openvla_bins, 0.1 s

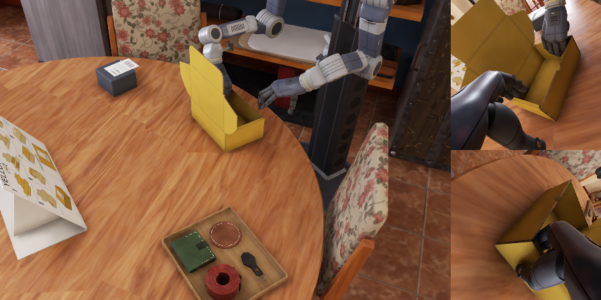R -33 -190 1676, -31 78 55, 67 59 -46, 4, tips 16 36 123, 20 57 124, 4 54 125, -12 51 121, -27 53 110. L 169 -145 1477, -22 69 69, 96 29 2, 84, tips 15 2 124, 21 -96 126, 4 -96 125, -12 -97 121, -27 -93 108. Base. Camera 1038, 2 -73 -68

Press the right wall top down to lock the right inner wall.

129 128 128 128 130 131 0 128 128 128 128 128 128 128 128 128 128 128 128 128 128 128 128 128 128 128 128 128 222 128 128 128 128 128 128 128 128 128 128 128 128 128 128 128 128 128 128
